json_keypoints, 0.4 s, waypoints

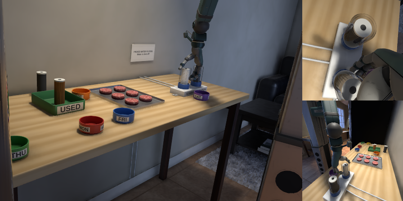R 411 -441 110, 43 41 -80, -55 -58 -60, 69, tips 10 6 124, 22 90 125, 4 91 125. Camera -28 836 361, 41 -86 -30, -88 -46 11
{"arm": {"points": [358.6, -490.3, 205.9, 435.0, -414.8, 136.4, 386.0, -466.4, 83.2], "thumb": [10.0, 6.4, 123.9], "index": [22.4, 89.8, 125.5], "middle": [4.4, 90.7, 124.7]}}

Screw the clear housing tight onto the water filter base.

{"arm": {"points": [347.2, -475.0, 203.3, 436.4, -425.3, 130.1, 384.8, -454.0, 85.3], "thumb": [22.4, 51.6, 113.8], "index": [19.9, 59.3, 121.7], "middle": [5.3, 72.4, 122.9]}}
